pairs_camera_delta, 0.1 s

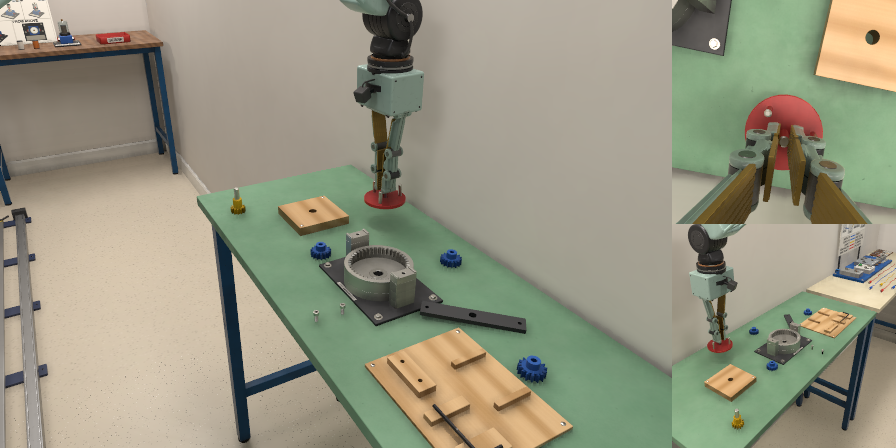R 107 -94 1179, 1 88 48, -53 -40 75, 11. Base. Camera 575, 0 -88 -47

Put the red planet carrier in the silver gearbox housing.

position x=-7 y=+1 z=-55 rotation rx=+0.0 ry=+1.5 rz=+1.4 grip=-11 | base forward=+0 left=+0 turn_left=+0.0
